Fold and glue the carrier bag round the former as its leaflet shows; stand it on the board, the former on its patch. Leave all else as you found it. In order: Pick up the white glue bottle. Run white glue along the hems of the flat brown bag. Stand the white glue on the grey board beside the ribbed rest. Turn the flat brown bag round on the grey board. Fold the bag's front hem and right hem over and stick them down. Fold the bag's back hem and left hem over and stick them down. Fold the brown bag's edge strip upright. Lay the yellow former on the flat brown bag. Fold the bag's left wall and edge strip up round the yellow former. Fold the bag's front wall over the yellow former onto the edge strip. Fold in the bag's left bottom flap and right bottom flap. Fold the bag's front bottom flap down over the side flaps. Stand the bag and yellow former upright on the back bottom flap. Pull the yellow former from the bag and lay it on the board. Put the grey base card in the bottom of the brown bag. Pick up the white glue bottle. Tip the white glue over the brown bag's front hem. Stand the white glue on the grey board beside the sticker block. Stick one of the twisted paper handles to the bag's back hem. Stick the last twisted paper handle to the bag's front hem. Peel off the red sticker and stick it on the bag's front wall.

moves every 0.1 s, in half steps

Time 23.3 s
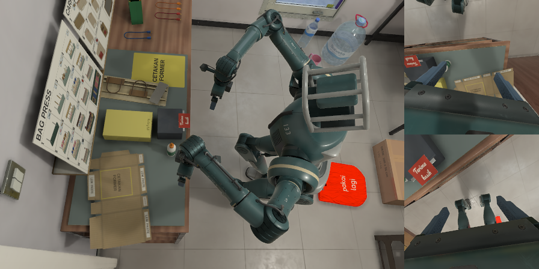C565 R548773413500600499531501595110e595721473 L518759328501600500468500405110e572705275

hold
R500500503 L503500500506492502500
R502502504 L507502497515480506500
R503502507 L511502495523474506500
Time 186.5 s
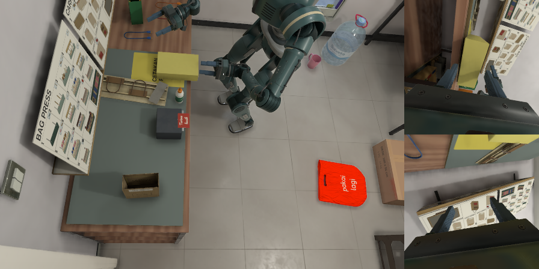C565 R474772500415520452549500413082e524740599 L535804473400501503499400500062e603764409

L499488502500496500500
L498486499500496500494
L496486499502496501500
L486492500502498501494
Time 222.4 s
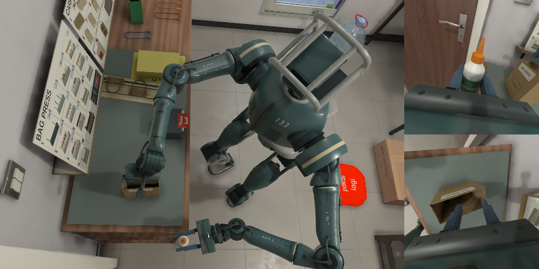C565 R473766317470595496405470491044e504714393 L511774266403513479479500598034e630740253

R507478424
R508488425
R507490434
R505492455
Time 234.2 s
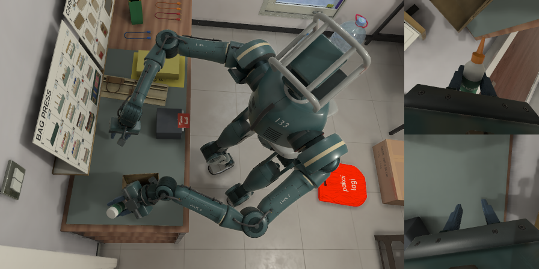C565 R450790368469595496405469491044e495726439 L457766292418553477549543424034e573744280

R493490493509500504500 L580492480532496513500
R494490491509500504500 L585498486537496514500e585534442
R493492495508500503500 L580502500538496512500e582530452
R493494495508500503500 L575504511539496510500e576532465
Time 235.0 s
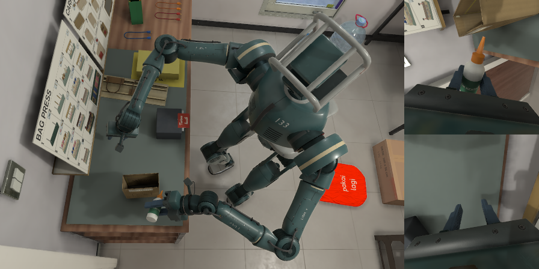C565 R447787366466594506406467488044e494724432 L488767294411546498543582462034e603758265

R497498498503500502500 L553518539540496506500
L548520543538498505500
R498498499503500500500 L543522547538498505500
R497498500 L540522550539498503500e540534513
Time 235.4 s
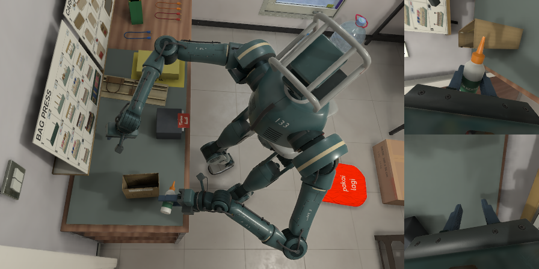C565 R447787366465593508407466487044e494724431 L498770303409541508540591488034e613767267

L535524554540500501500
L530524555540500501500
L526524557542500500500
L523524558540500499500
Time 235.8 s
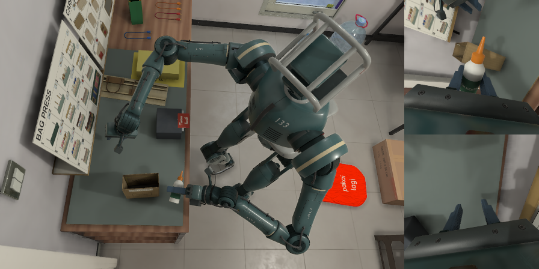C565 R447786366465593508407467487044e494723430 L505775314409536519539591515034e620775272

R502500501 L519526560538500498500
R502502501 L515524559538502498500
R502502501497500500500 L511524561539502496500
R502502501 L508526559541502494500
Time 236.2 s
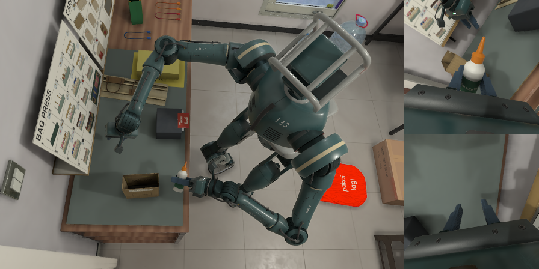C565 R447787366465593508407466487044e494724431 L508780327410531529541582540034e623783280

R503502502496500499500 L502526560539502493500e502530538
R503504502 L498524559539502493500e498524535
R503504502497500498500 L495524560537504492500e494522537
R503504502497500498500 L493524559539504490500e491522538
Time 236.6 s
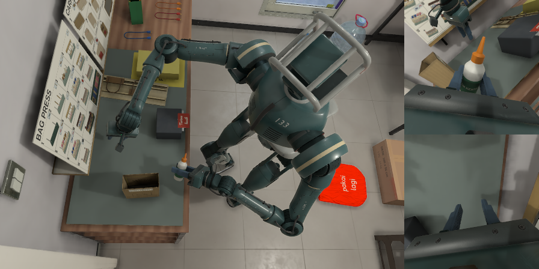C565 R448787366466594505406467488044e495724433 L508786339412526539546565560034e623789288

R503504502497500498500 L487522557539504490500
R504504505496500499500 L483522556538506488500
R505504503494500498500 L479522554538506488500
R505504503494500498500 L475520553536506486500
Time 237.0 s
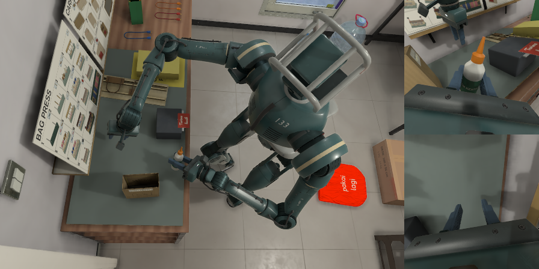C565 R448788367467594502406467489044e495725435 L504790351415521548552542574034e618792294

R505504503494500498500 L472520554536506486500
R504504505494500498500 L468518549535506485500
R505506503495500497500 L467518548535508485500e447486499
R505506503495500497500 L465516544533508484500e439474486
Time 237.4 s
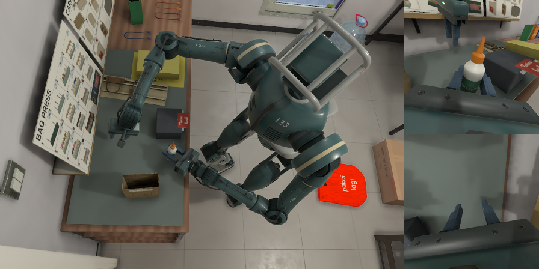C565 R449789368468595499406468490044e495725438 L498794362419515557559516579034e609791298

L470516533526506487500e442470481
R503502502496500499500 L480518522517504490500e453470480
R504502501 L489524512509502494500e464472478
R502502501 L495530504e482486490
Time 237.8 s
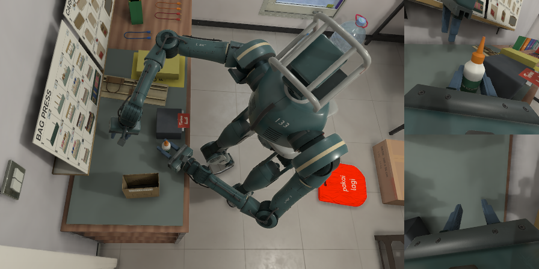C565 R450790368469595496405469491044e495726440 L493798367422512562562500578034e599785293

L498526499
hold
hold
L500500500500500500512
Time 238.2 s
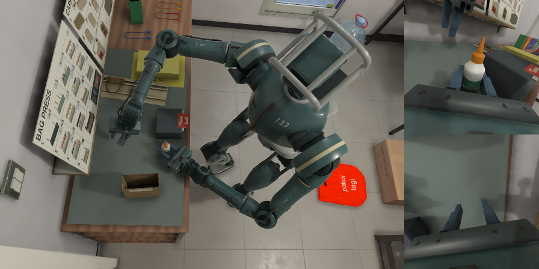C565 R450790368469595496405469491044e495726440 L493802367422513562562500578034e598785293

hold
hold
hold
L500500500502500501509
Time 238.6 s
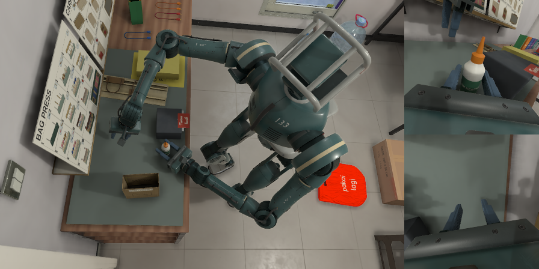C565 R450790368469595496405469491044e495726440 L493802367422513562562500578046e598785294

Le503502502
L500502500500502500509
hold
L500500500
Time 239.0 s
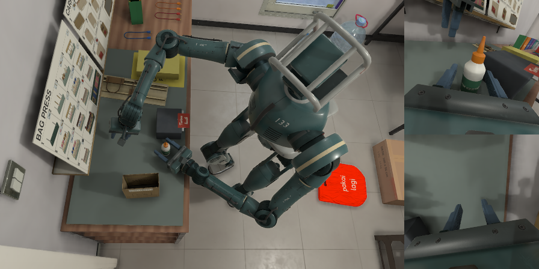C565 R450790368469595496405469491044e495726440 L493802367423512562563500578064e599786294

L513490492e507494483
L529474476e529498472
L541462465e553510476
L550456460e564514481
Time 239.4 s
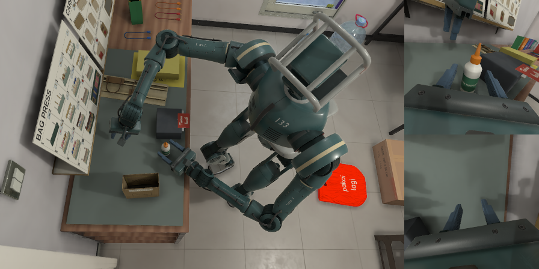C565 R450790368469595496405469491044e495726440 L498797363423512562563500578064e604786290

L550454460e562506478
L534468472e539500483
Le513498492
hold
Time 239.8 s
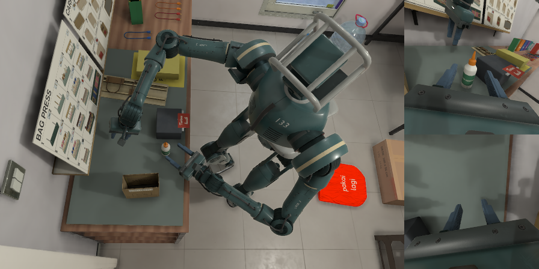C565 R450790368469595496405469491044e495726440 L505791357423512562563500578064e613787287

hold
R509490504 L519482479
R517480507 L541464458
R523474509 L555452446e556472449
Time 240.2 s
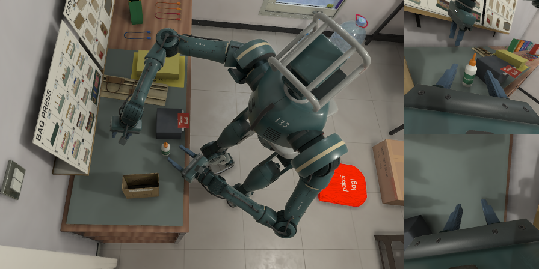C565 R452788369469595496405469491044e495725441 L509787353423512562563500578064e617785284

R525480510 L556450444e556462444
R525484510 L557448442e557454442
R525486510 L557448442e559444441
R525486510 L557448442e560436442
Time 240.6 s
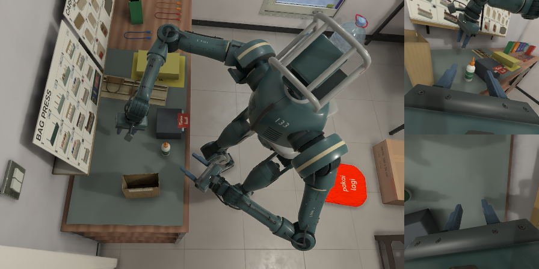C565 R457784371469595496405469491044e496723445 L521777341423513562563500578064e630776272

R524488512 L557450442e561430448
R522490510 L552454446e562434460
R521494508 L546458452
R515498506 L539464462
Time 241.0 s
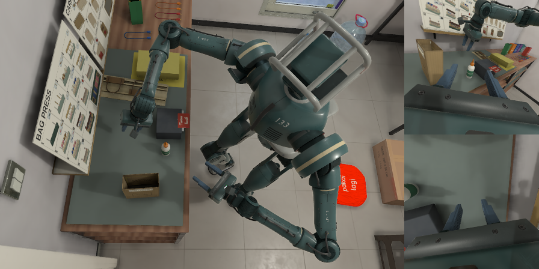C565 R461782373469595496405469491044e497722449 L532767330423513562563501578064e643762264

R514502505 L529474472
L516484484
hold
hold
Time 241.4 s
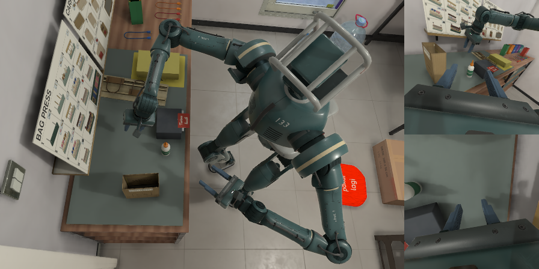C565 R463782374469595496405469491044e497722449 L536763326423512562563501578064e648759263

hold
hold
B500497494
B499491484
B499484473
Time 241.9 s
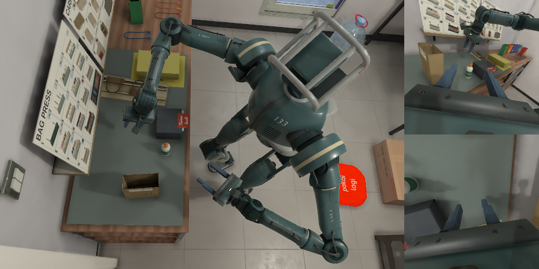C565 R462782380469595497405469494044e498722453 L534763330425512565565500576064e645759264

B498478463
B497472454
B496468446
B496466442
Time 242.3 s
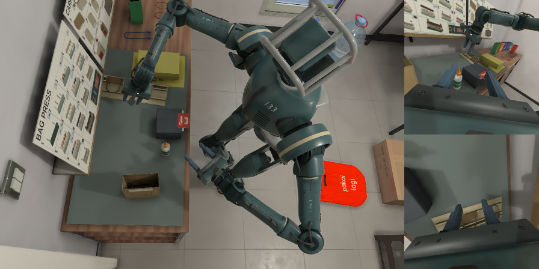C565 R458782412469595501405469507044e503722477 L522763352434512574575500566064e625759270

B496465439
B495465440
B495466442
B496468447
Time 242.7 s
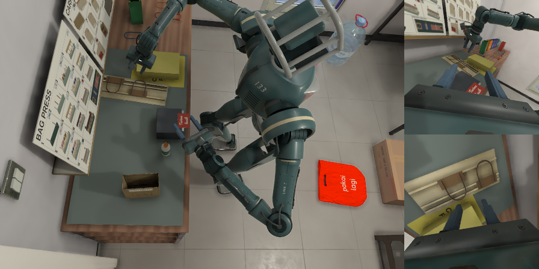C565 R460782452470595506408469523044e516722508 L513763382448512585585500552064e600759284

B497472453
B498478461
B498484471
B499490483
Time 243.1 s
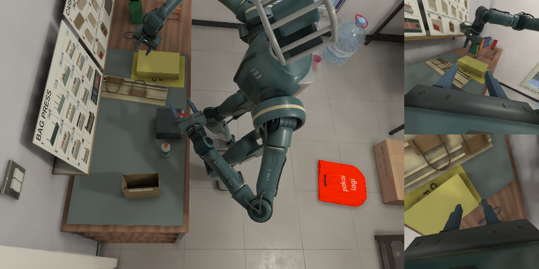C565 R464782475470595509411469533044e527722528 L510763401457512590590500543064e584759295

hold
hold
hold
hold
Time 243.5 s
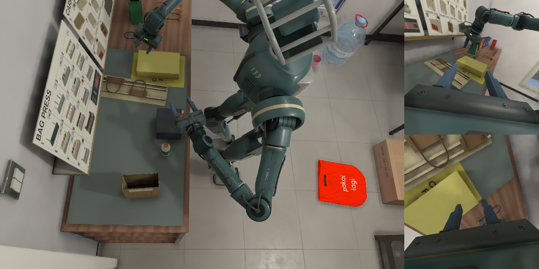C565 R464782476471595510411469533044e528722529 L510763401457512590590500543064e583759296

hold
R497504493494514501500 L506500487505500503500
R497508483490528503500 L513500478509500504500
R494512474488534504500 L516500474511500505500
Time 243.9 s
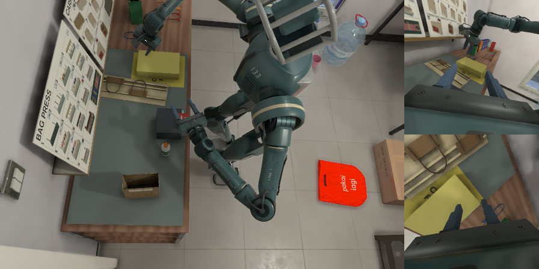C565 R464783474471595509416470545044e527723528 L511763398457508590590500543064e588761296

R490516469488534504496 L514498476511500505500
R486520464488534504500 L510500478508500506500
R484520457488534504494 L508500481507500505500
R481520450488534504500 L508500486507500505500
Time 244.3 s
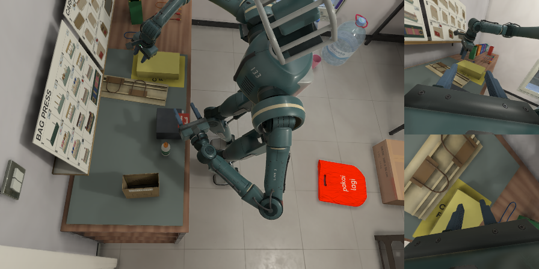C565 R461787466471595508431473567037e523726523 L514763394457501590590501543064e596766299

R478522448488536504496 L505500489506500502500
R477524445488534504500 L505500493
R476524444487534501497e474512450 L502500497502500501500
R474524443487534501500
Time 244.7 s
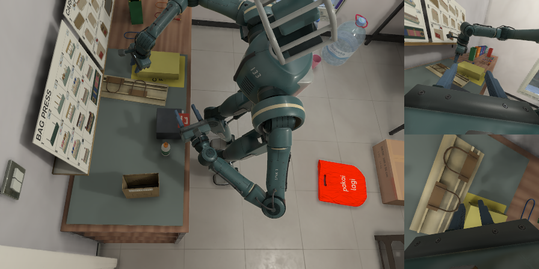C565 R456792454472596506451480585030e517730513 L514763393457498590590501543064e600768301

R474522443486534502496 L499500502500500500500
R476524444488534504500 L495500507497500498500
R475522446489534502500 L495500511
R475522448487534501500 L492500511495500497500
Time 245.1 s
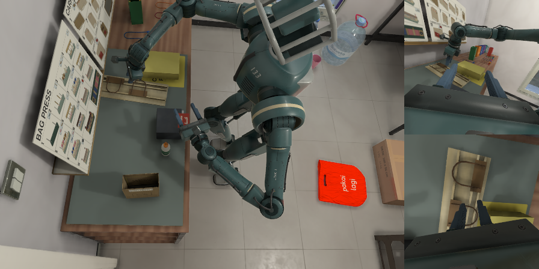C565 R451797442472596505474487596026e513734500 L514763394457500590590501543064e598767300

R476518451487534501500 L491500516493500495500
R478516458487534501500 L489500519491500496500
R480512462487534501497 L487502522491500496500
R483510469487534501500 L486502524489500495500
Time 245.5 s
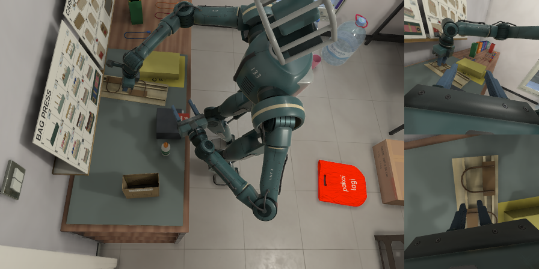C565 R447800434474596503498496600023e511737490 L511763398457507590590501543064e590763297

R487508476487532501500 L487500525489500495500
R492504487493520500500 L491498516
R496500495497508500500 L495500507497500498500
hold
